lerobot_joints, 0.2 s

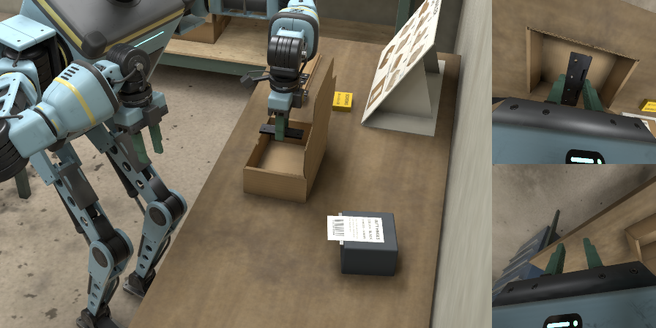R joints 121 53 -69 132 92 -104 78, 414 -215 174, 20 0 -98, 0 100 0, 35. L joints 125 23 -86 88 94 -96 89, 543 88 125, -2 1 -100, -40 92 2, 33. Torso joints 347. Base. Camera 1385 -1112 1119, -50 63 -60, 78 62 0
{"right_j1.pos": 120.7, "right_j2.pos": 52.8, "right_j3.pos": -68.5, "right_j4.pos": 132.1, "right_j5.pos": 92.3, "right_j6.pos": -103.7, "right_j7.pos": 78.3, "right_grip.pos": 32, "left_j1.pos": 125.2, "left_j2.pos": 22.6, "left_j3.pos": -86.3, "left_j4.pos": 87.9, "left_j5.pos": 94.1, "left_j6.pos": -96.2, "left_j7.pos": 89.1, "left_grip.pos": 30, "t1.pos": 347.2, "forward.pos": 0.0, "left.pos": 0.0, "turn_left.pos": 0.0}

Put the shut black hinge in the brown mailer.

{"right_j1.pos": 120.4, "right_j2.pos": 52.7, "right_j3.pos": -68.7, "right_j4.pos": 132.3, "right_j5.pos": 92.0, "right_j6.pos": -103.5, "right_j7.pos": 78.5, "right_grip.pos": 32, "left_j1.pos": 124.7, "left_j2.pos": 16.3, "left_j3.pos": -86.3, "left_j4.pos": 79.0, "left_j5.pos": 92.7, "left_j6.pos": -95.6, "left_j7.pos": 86.4, "left_grip.pos": 20, "t1.pos": 349.5, "forward.pos": 0.1, "left.pos": 0.0, "turn_left.pos": 0.0}
